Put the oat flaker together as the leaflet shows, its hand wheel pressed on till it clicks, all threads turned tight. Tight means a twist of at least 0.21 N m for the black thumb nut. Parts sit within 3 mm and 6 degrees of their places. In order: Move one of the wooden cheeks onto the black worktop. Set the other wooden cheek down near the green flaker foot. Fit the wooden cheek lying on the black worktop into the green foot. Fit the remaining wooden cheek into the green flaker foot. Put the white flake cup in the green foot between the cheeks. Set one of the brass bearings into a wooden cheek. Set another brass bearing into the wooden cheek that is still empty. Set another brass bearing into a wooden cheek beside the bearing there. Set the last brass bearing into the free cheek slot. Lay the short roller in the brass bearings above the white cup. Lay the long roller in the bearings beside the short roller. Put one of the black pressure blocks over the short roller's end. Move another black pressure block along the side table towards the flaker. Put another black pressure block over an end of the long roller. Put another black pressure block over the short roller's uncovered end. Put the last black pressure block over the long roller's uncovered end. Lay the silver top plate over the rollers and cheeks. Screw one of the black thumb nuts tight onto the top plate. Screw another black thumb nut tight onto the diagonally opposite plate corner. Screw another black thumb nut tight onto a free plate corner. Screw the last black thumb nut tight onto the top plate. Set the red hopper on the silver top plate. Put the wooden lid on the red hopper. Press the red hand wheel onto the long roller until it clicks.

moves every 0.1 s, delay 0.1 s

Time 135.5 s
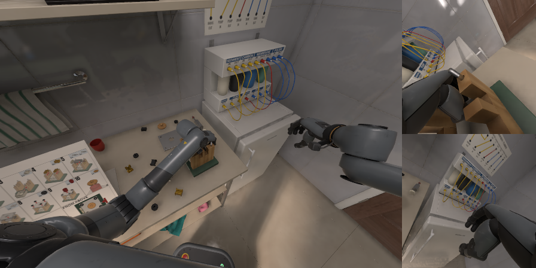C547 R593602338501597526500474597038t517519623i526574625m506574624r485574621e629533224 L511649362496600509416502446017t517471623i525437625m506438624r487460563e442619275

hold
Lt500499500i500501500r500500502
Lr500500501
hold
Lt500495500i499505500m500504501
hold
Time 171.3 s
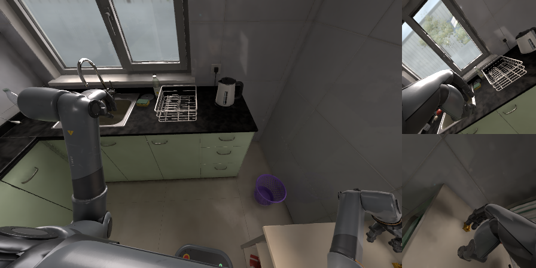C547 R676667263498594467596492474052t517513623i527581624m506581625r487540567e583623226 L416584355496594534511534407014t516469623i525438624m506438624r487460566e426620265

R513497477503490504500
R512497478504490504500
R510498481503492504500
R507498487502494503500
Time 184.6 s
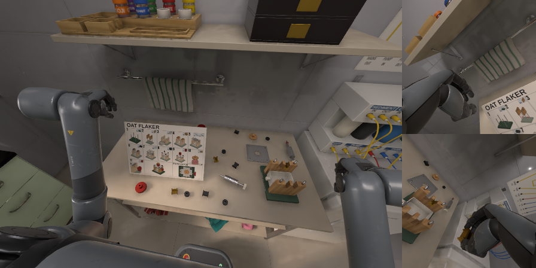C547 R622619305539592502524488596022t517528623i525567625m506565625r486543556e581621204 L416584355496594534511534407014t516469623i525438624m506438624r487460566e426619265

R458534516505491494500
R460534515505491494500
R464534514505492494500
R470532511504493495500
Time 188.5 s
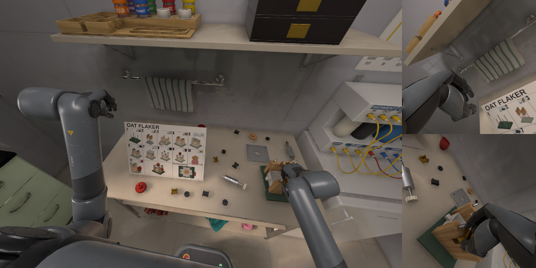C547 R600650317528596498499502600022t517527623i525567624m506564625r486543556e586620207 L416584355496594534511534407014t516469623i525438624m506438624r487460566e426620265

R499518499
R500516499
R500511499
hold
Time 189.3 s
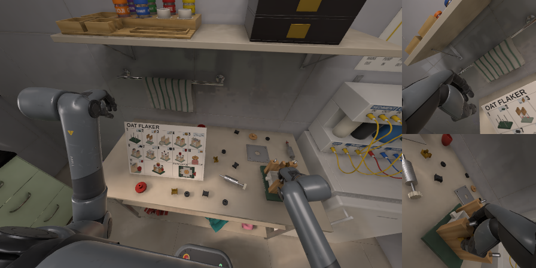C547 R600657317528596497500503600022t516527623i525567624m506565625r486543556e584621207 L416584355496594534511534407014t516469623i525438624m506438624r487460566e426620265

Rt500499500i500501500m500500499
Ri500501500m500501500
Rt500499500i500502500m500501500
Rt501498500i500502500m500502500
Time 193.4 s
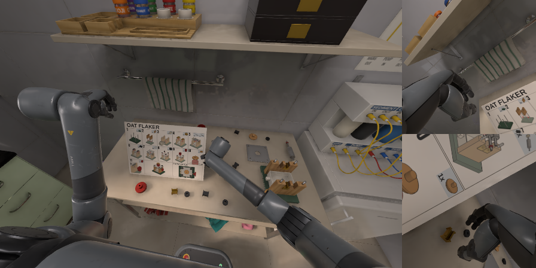C547 R528665366528596503483502599051t517513624i527581625m506581625r487540567e570614266 L416584355496594534511534407014t516469623i525438624m506438624r487460566e426620265

R500500500
hold
hold
hold
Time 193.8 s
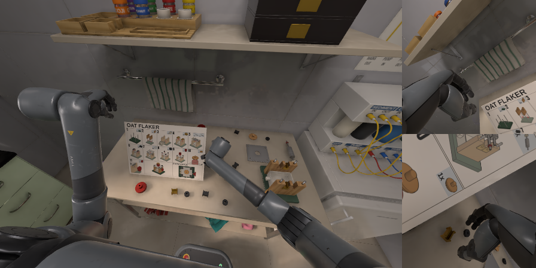C547 R528665366528596503483501599051t517513624i527581625m506581625r487540567e571614266 L416584355496594534511534407014t516469623i525438624m506438624r487460566e426620265

R493510500t500506500i500495500m500495500e500496506
R486521501e496495509
R489524501t500506500i500495500m500495500e493498506
R493523500500500501500t500504500i500495500m500495500
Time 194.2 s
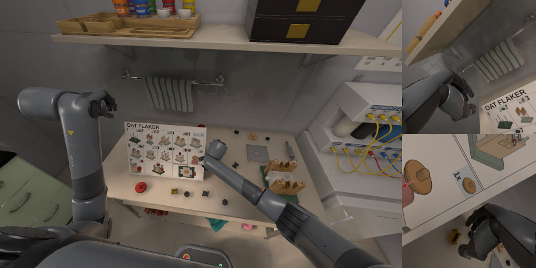C547 R524672366528596503483502599041t517518624i526576625m506576625r487540567e569613269 L416584355496594534511534407014t516469623i525438624m506438624r487460566e426619265

R497522499t500504500i500495500m500495500
R500521499t500504500i500495500m500495500
R500512500t500504500i500495500m500495500
R500504500t500504500i500495500m500495500
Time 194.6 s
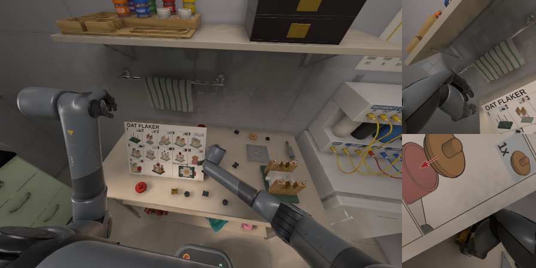C547 R524680366527596503483502599031t517523624i526570625m506570625r487540567e566613269 L416584355496594534511534407014t516469623i525438624m506438624r487460566e426619265

Rt500504500i500495500m500495500
Rt499500500i500495500m500494500
Rt500501500i500499500m500499500
Rt501512497i500495499m500496498r500500498
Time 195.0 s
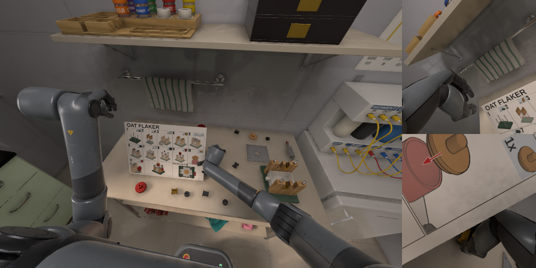C547 R524680366527596503483501599027t516522624i525566625m506565625r487540567e566613269 L416584355496594534511534407014t516469623i525438624m506438624r487460566e426619265

Rt503524493i499491497m500492496r500500497
Rt503530489i499487495m500487494
Rt503528490i499486495r500500497
Rt503528490i499484495m500486494r500500497
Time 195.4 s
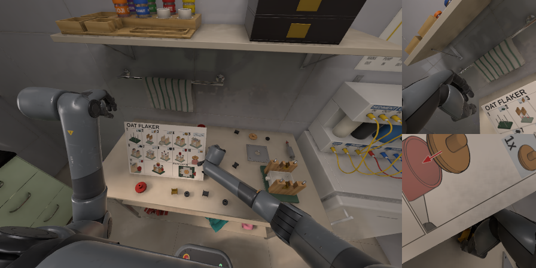C547 R524680366527596503483501599023t517527623i525567624m506565624r487540564e566613269 L416584355496594534511534407014t516469623i525438624m506438624r487460566e426619265

Rt503527491r500500497
Rr500500497
hold
R500498500m500487495r500501497
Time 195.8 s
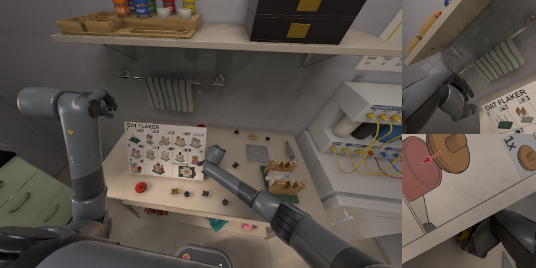C547 R524680366527596503483501599023t517527623i525566624m506565624r487540560e566613269 L416584355496594534511534407014t516469623i525438624m506438624r487460566e426619265

R502490499t503525492i499486496m500488495
R506480498501500499500t503520495i499489497m500491497r500501498
R519475493502502498500r500501498
R534473488503503498500t503521494i499488497
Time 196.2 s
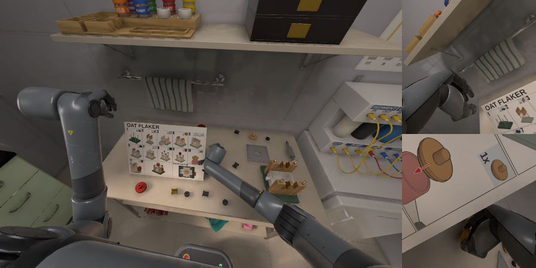C547 R528673365528596504484500599023t517526624i525566625m506565624r487542557e571614266 L416584355496594534511534407014t516469623i525438624m506438624r487460566e426619265

R541474486504503498500t502525492i499487496m500489496r500501499
R543474486504503497500t503527491i499485496m500488495e534500480
R542475485503504497500t503528490i499484495m500487494e532497481
R541474486503504497500e530496480
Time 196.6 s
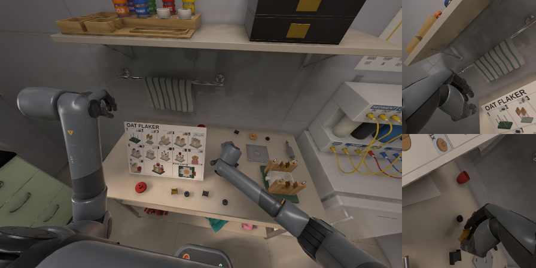C547 R546662359532594508489495599023t517526624i525566625m506565624r486543556e585615257 L416584355496594534511534407014t516469623i525438624m506438624r487460566e426620265

R540475486503503497500e528496480
R542475486503503496500e527494479
R542475485503504496500e526492479
R542475485504504497500
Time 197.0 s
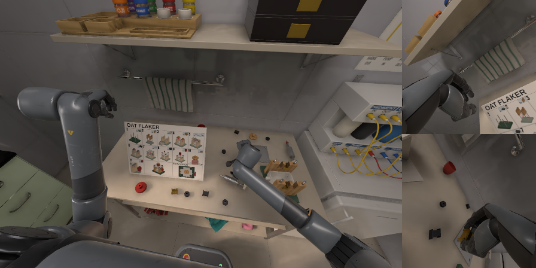C547 R564651353537592512494490599022t517527623i525566625m506564624r486543556e598612248 L416584355496594534511534407014t516469623i525438624m506438624r487460566e426620265

R541475486504504497500
R541475486503504497500
R541475486503503497500
R542475486503503497500
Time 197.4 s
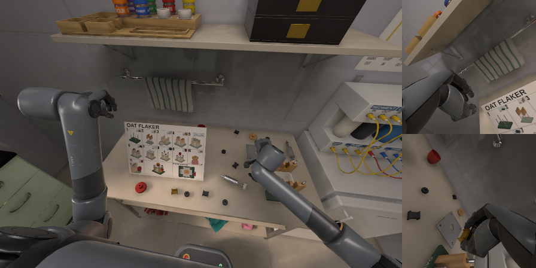C547 R582640347541590515498485599022t517527623i525566625m506564624r486543556e608608238 L416584355496594534511534407014t516469623i525438624m506438624r487460566e426620265

R542475486504504497500e521482478
R540478486504504497500
R531494489503503497500
R521510492503503497500
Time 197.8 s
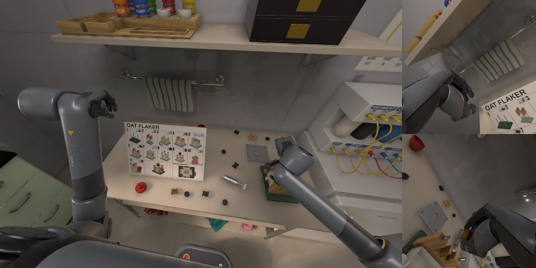C547 R599632342545587518502479598022t517527623i525566625m506564624r486543556e615601228 L416584355496594534511534407014t516469623i525438624m506438624r487460566e426620265

R510521496502503497500
R503524499
R499521500501501499500
R500515499
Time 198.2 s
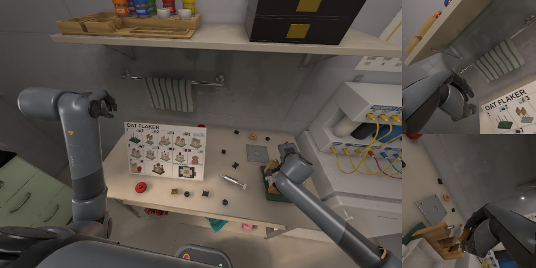C547 R601642340548586518505477597022t517527623i525566625m506564624r486543556e613604225 L416584355496594534511534407014t516469623i525438624m506438624r487460566e426620264

R500508499
Rm500488496
hold
hold
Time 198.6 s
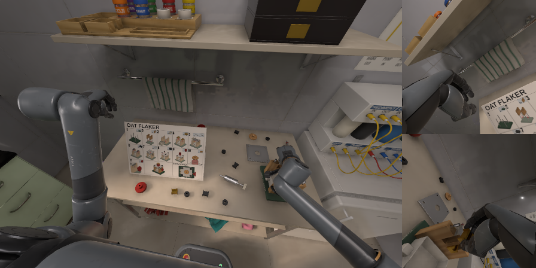C547 R602644340548586518505476597022t517527623i525566625m506564625r486543556e612605225 L416584355496594534511534407014t516469623i525438624m506438624r487460566e426620265

hold
R499504501499497500500
R498509501497495500500
R499510500497496501500
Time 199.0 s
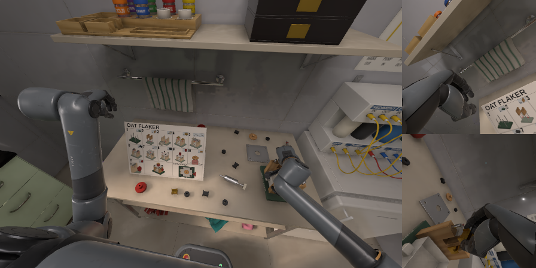C547 R601646341548586518501478598022t517527623i525566625m506564625r486543556e613604225 L416584355496594534511534407014t516469623i525438624m506438624r487460566e426620265

R499507500
R497504500
R494501501
R497499500501499505500
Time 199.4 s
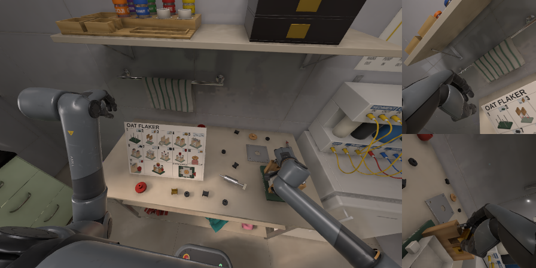C547 R600648341547587518500480598022t516527623i525566625m506564625r486543556e612605225 L416584355496594534511534407014t516469623i525438624m506438624r487460566e426620265

R500499500501497510500
R502500500501496513500e510489492
R503500501501496514500
R503500503501498510500
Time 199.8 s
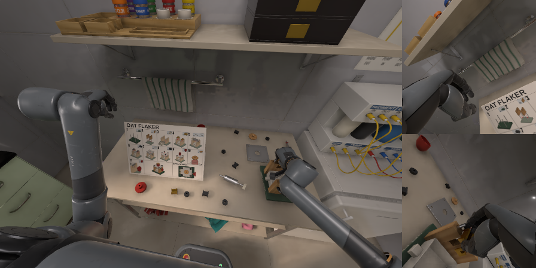C547 R601648341531593521499478598022t516527623i525566625m506564625r486543556e615601223 L416584355496594534511534407014t516469623i525438624m506438624r487460566e426620265

R502500506500499504500
R501499508494500501500
R501500507487500501500
R501501507483500501500
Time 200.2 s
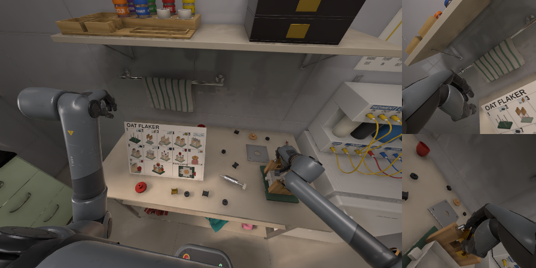C547 R601648344526596510499490600022t516526623i525566625m506564625r486543556e618598228 L416584355496594534511534407014t516469623i525438624m506438624r487460566e426620265

R501502506483500501500
R500502503489500501500
R500503500
hold
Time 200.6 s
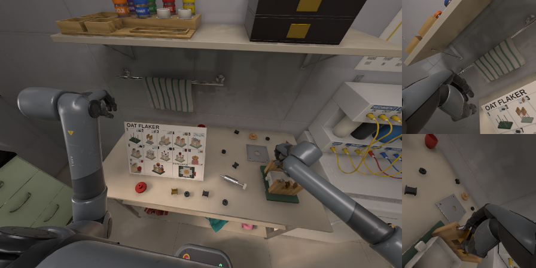C547 R601649344525597497499504600022t516526623i525566625m506564625r486543556e619596235 L416584355496594534511534407014t516469623i525438624m506438624r487460566e426620264

hold
hold
hold
R499507499
R499514499
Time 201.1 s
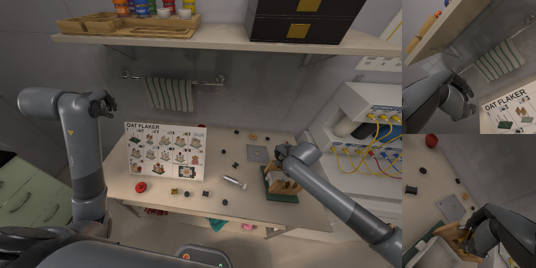C547 R601650344526597497499503600022t516526623i525566625m506564625r486543556e618596235 L416584355496594534511534407014t516469623i525438624m506438624r487460566e426620265

R499518499
R499517499
R499511499499500500500
hold
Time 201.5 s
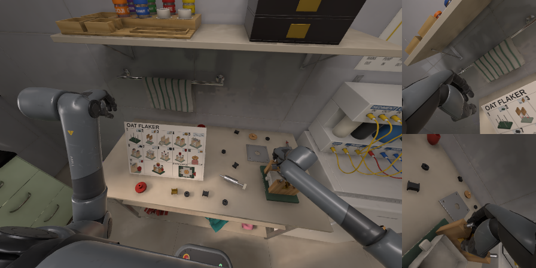C547 R601657343526597497499504600022t516527623i525566625m506564625r486543556e616599235 L416584355496594534511534407014t516469623i525438624m506438624r487460566e426620265

hold
Rt504522493i499488496m500491496
Rt501507499i500496499m500497499
Rt500499500i500501500m500501500
R500500500t500499500i500501500m500501500
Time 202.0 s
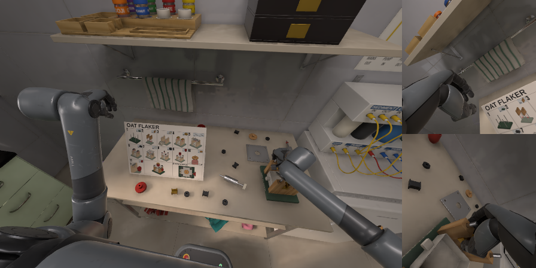C547 R601657343526597496499504600024t516525624i525567625m506565625r486543556e616599236 L416584355496594534511534407014t516469623i525438624m506438624r487460566e426620265

R500500500t500498500i500501500m500501500
Rt500498500i500502500m500502500
Rt500495500i500505500m500507500r500499502
Rt501492500i501508500m500510500r500499505
Rt501495500i501506500m500507500r500497506
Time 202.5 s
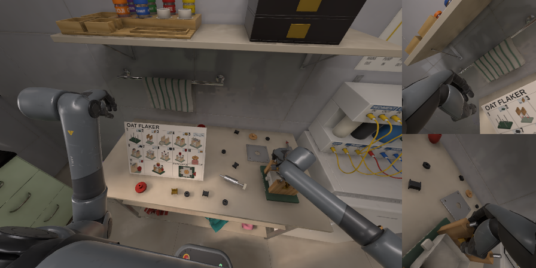C547 R601658343525597496499504600033t516521624i526571625m506570625r487542557e616599236 L416584355496594534511534407014t516469623i525438624m506438624r487460566e426620265

Ri500503500r500498506
Rr500499505
Rt500501500r500500504
R500497500
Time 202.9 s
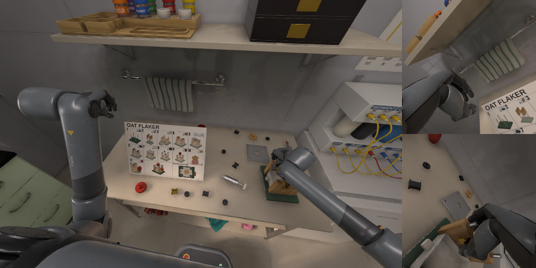C547 R601657343525597496499504600042t517517624i526576625m506575625r487540565e617599236 L416584355496594534511534407014t516469623i525438624m506438624r487460566e426620265

R501480500
R503462500
R513456500e516477499
R520461500
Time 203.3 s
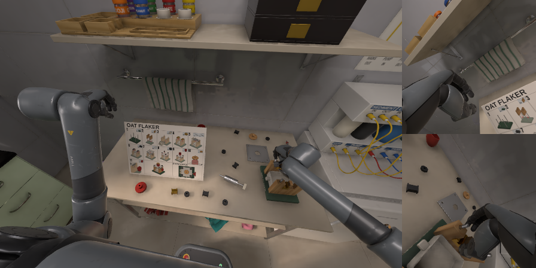C547 R602647343525597496499504600041t517518624i526576625m506575625r487540566e621593235 L416584355496594534511534407014t516469623i525438624m506438624r487460566e426620265

R516477500
R506492500
hold
hold
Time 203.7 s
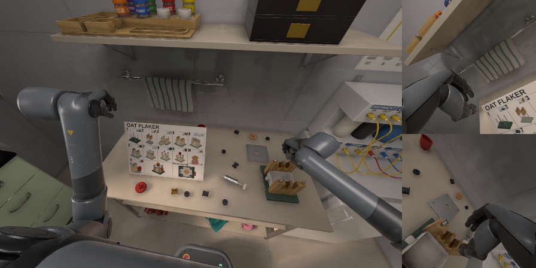C547 R607638343525597496499504600041t517518624i526576625m506575625r487540566e623589235 L416584355496594534511534407014t516469623i525438624m506438624r487460566e426619265

R489502498500496500500t500498500i500502500m500502500
R476505496501491500500t500494500i500505500m500506500
R462508494501487500500
R451510492500484500500
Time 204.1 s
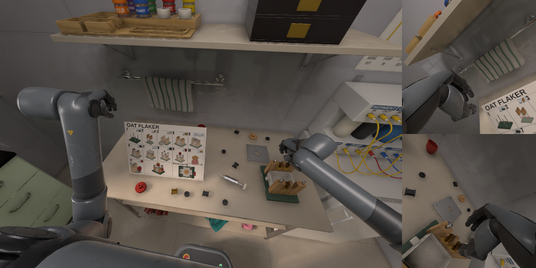C547 R601640342526597499490503599048t517515624i526579625m506579625r487540566e622590234 L416584355496594534511534407014t516469623i525438624m506438624r487460566e426619265

R446510491500482500500
R446510491500481501500
R446510491500481501500
R447510491501481501500
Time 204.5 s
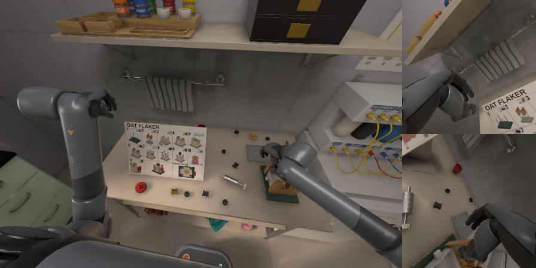C547 R578644339525597506464503593052t517513624i527581625m506581625r487540566e620594236 L416584355496594534511534407014t516469623i525438624m506438624r487460566e426619265

R447510491501481501500
R447510491500481500500
R446510491500481500500
R446510491500481501500
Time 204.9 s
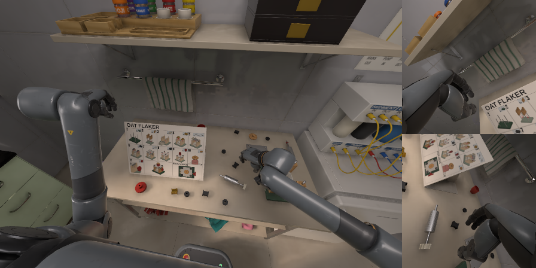C547 R555649335522597513439503579052t517513624i527581625m506581625r487540566e615599241 L416584355496594534511534407014t516469623i525438624m506438624r487460566e426619265

R447510492500482501500
R448510492501482501500
R447510491501481501500
R447510491500481500500e483506524
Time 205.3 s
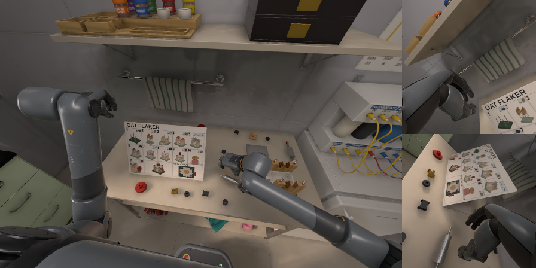C547 R531653331517597520420502560052t517513624i527581625m506581625r487540566e608604249 L416584355496594534511534407014t516469623i525438624m506438624r487460566e426619265

R448510491500482500500e481505525
R447510492500481501500
R447510491500481501500
R447509491501481501500
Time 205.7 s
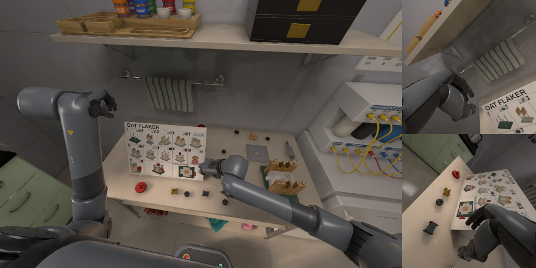C547 R508658328511596524406502535052t517513624i527581625m506581625r487540566e598606260 L416584355496594534511534407014t516469623i525438624m506438624r487460566e426619265

R448509492501482501500
R448510492500482501500
R447510492500481501500
R449509492501482500500
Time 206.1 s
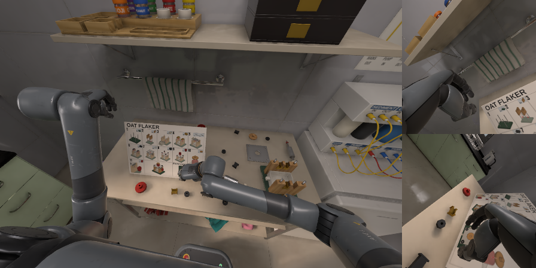C547 R482663323502596527400501504052t517513624i527581625m506581625r487540566e584607271 L416584355496594534511534407014t516469623i525438624m506438624r487460566e426619265

R458507493501485500500
R471505495500490501500
R485502497500495501500
R496500499
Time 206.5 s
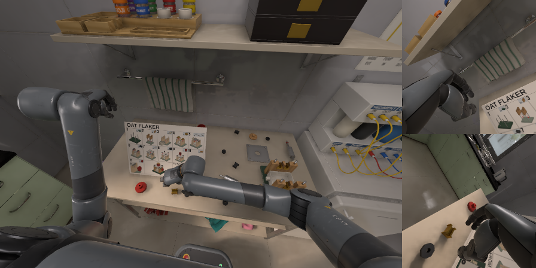C547 R469665321498596528401501488052t517513624i527581625m506581625r487540566e574605277 L416584355496594534511534407014t516469623i525438624m506438624r487460566e426619265

hold
hold
hold
hold
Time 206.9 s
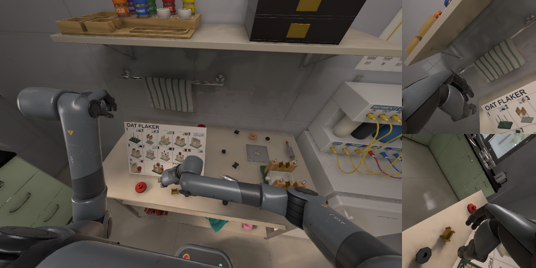C547 R468665321498596528401501488052t517513624i527581625m506581625r487540566e573605277 L416584355496594534511534407014t516469623i525438624m506438624r487460566e426619265

R500510492499499500500t500507500i500495500m500494500
R500521485
R500525487i500495500m500494500
R500523493t500504500i499494500m500494500
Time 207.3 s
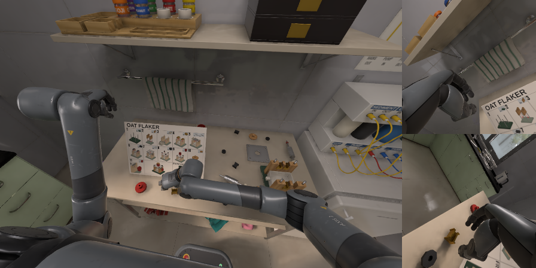C547 R468671317497596527401501487042t517518624i526577625m506576625r487540566e573608274 L416584355496594534511534407014t516469623i525438624m506438624r487460566e426619265

R500522497t500504500i499494500m500494500
R500521499i499493500m500494500
R500513500t500504500i499493500m500494500
Rt500504500i499493500m500494500
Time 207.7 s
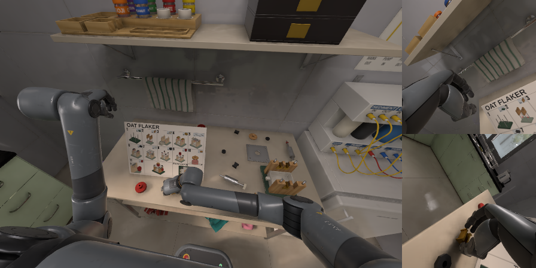C547 R468680316498596527401501487031t517522624i526569625m506569625r487540566e571610272 L416584355496594534511534407014t516469623i525438624m506438624r487460566e426619265

Rt500505500i499493500m500494500
Rt500501500i500497499m500498499
R501500500t501512497i499493497m500495497r500501499
Rt502523493i499489496m500490495r500500497
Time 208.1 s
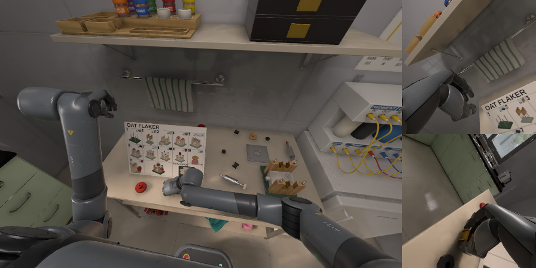C547 R468680316497596527401501487026t516522624i525565625m506565625r487540566e571610272 L416584355496594534511534407014t516469623i525438624m506438624r487460566e426620265

R501498500t504531489i499485495m500487494
R503489500t504529490r500500497
R508480500501502500500i499484495m500486495r500500497
R524478499502508500500r500500497
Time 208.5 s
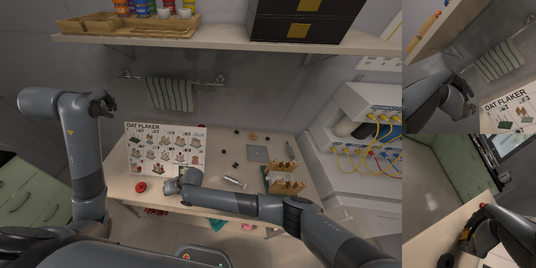C547 R470677316498596527401501487023t516525623i525565625m506564624r487540563e574609272 L416584355496594534511534407014t516469623i525438624m506438624r487460566e426619265

R541480498503514500500r500500497
R550482498504517500500
R551483498504517500500m500487494r500501497
R551483498503517500500
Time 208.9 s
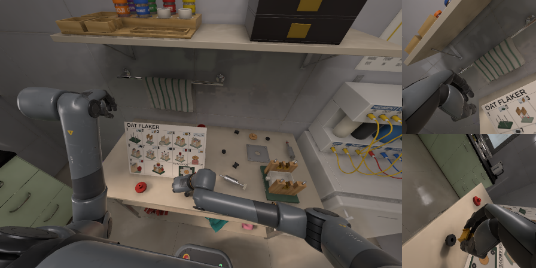C547 R487669316503595532400501508023t517525623i525565625m506564625r487540559e590611259 L416584355496594534511534407014t516469623i525438624m506438624r487460566e426619265

R550483499503517500500
R551483499504517500500r500501499
R551483499504517500500
R551483499504517500500
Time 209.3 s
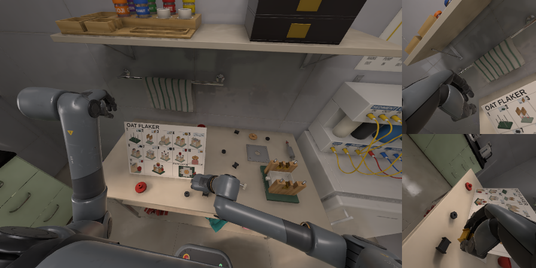C547 R509661315511593534405499532023t517525623i525565625m506564625r487542557e604610243 L416584355496594534511534407014t516469623i525438624m506438624r487460566e426619265

R550483499504517500500
R551483499504517500500
R550483499504517500500
R550483499504517500500
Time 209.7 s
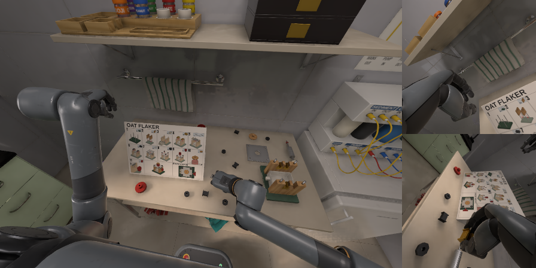C547 R531654315519591536416496555023t517525623i525565625m506564624r487542557e612604228 L416584355496594534511534407014t516469623i525438624m506438624r487460566e426619265

R550483499503517500500
R551483499503517499500
R551483499504517499500
R551483499504517500500
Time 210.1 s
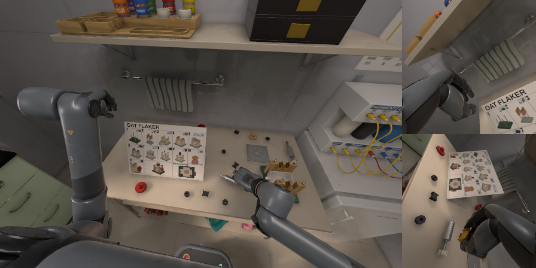C547 R553646315527590535433492574023t517525623i525565625m506564624r487542557e618596214 L416584355496594534511534407014t516469623i525438624m506438624r487460566e426619265

R550483500504517500500
R550483500504517499500
R551483500503517499500
R551483500503517500500
